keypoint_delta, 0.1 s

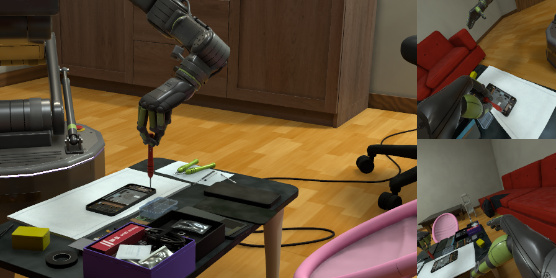R -562 277 1194, 85 50 16, 31 -22 -93, 96, tips 15 -12 123, 21 106 124, 4 106 125, -13 107 122, -28 104 102. L -110 399 1337, -12 99 1, 83 10 55, 0, tips 14 -41 124, 25 -57 126, 6 -51 124, -11 -43 56, -22 -42 51. Camera 796, 1 28 96, 100 -2 0

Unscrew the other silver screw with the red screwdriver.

R500500500500500500500499500 L501502497501501501498501506t504491497i497509497m500502499r500500500l500500500
